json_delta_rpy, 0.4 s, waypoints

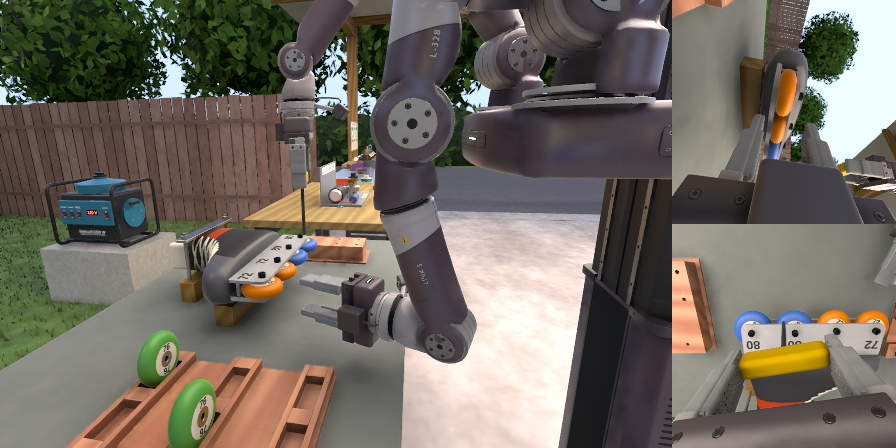R 464 -71 255, -1 0 -100, -20 98 0, 84. L 394 125 90, 95 -32 0, 0 0 100, 42. Base. Camera 226 653 353, 22 -94 -25, -98 -22 -2

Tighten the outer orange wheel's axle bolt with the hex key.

{"right": {"position": {"x": 12.5, "y": 122.2, "z": -5.6}, "rotation": {"roll": -0.1, "pitch": -0.8, "yaw": 4.0}, "grip": 0.78}, "left": {"position": {"x": 0.0, "y": -0.8, "z": -0.4}, "rotation": {"roll": -0.4, "pitch": -0.1, "yaw": 0.0}}, "base": {"forward": 0.6, "left": 0.1, "turn_left": 0.0}}
